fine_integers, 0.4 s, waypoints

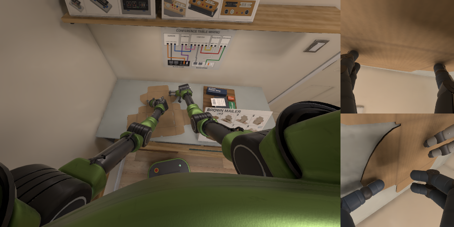R 734 -150 27, 47 55 -69, -8 81 58, 40, tips 0 -29 129, 12 28 131, -12 28 131. L 714 15 20, 74 -8 -67, 5 100 -6, 126, tips 0 75 145, 12 -74 147, -12 -74 147. Base. Camera 98 -12 892, 46 -8 -89, -18 -98 0
73437,-15014,2687,1018,25110,8395,3985,0,-2881,12905,1152,2814,13062,-1151,2815,13062,71422,1503,2037,245,23037,-935,12610,0,7518,14543,1151,-7406,14654,-1151,-7406,14655,0,0,0

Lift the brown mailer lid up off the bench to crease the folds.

73408,-15096,2696,1018,25112,8400,4020,0,-2901,12963,1152,2832,13052,-1152,2833,13052,71887,4031,1005,126,23097,-872,12610,0,7519,14542,1152,-7410,14652,-1152,-7410,14652,12,-10,0
